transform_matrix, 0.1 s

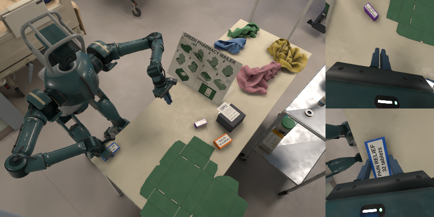R 389 -161 19, 4 27 -96, 99 -15 0, 49. L 522 221 169, 47 -2 -88, 3 -100 4, 5. Base. Camera 909 -384 1248, -31 43 -85, 81 58 0
right matrix: 0.150 0.988 0.040 0.389 0.949 -0.155 0.274 -0.161 0.277 -0.003 -0.961 0.019; gripper: 0.049
left matrix: 0.882 0.028 0.471 0.522 0.044 -0.999 -0.023 0.221 0.470 0.041 -0.882 0.169; gripper: 0.005
base: 0.000 0.000 0.000

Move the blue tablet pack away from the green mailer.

right matrix: 0.150 0.988 0.040 0.390 0.949 -0.155 0.275 -0.161 0.278 -0.003 -0.961 0.018; gripper: 0.046
left matrix: 0.882 0.010 0.471 0.542 0.011 -1.000 0.002 0.212 0.471 0.004 -0.882 0.159; gripper: 0.002
